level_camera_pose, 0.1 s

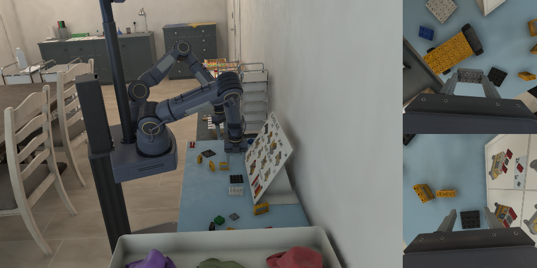R 115 814 1396, 0 100 7, 100 0 -3, 64. L 66 784 1679, 5 100 -5, -65 0 -76, 57. Base. Camera 883, -3 42 91, 100 7 0
R529704599500600507600500497064 L517696670505600495435500424057 B500500500

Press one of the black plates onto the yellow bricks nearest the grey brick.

R528708587500600507600500497064 L520695667504600494423500436046
